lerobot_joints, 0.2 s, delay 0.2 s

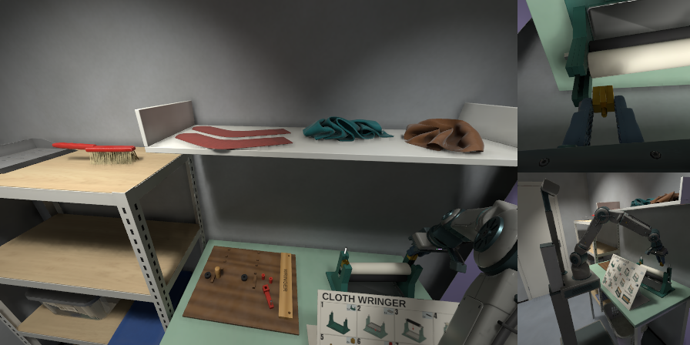R joints 48 32 13 90 13 40 -50, 574 -348 256, 40 1 -92, -4 100 -1, 23. Torso joints 613. Base. Camera 15 159 808, 90 10 -42, 11 -99 0
{"j1.pos": 48.4, "j2.pos": 32.5, "j3.pos": 12.8, "j4.pos": 90.3, "j5.pos": 12.9, "j6.pos": 40.2, "j7.pos": -49.9, "grip.pos": 21, "t1.pos": 613.2, "forward.pos": 0.0, "left.pos": 0.0, "turn_left.pos": 0.0}

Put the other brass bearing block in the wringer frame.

{"j1.pos": 51.6, "j2.pos": 38.9, "j3.pos": 14.4, "j4.pos": 80.7, "j5.pos": 13.4, "j6.pos": 45.1, "j7.pos": -55.8, "grip.pos": 0, "t1.pos": 613.2, "forward.pos": 0.1, "left.pos": 0.0, "turn_left.pos": 0.0}
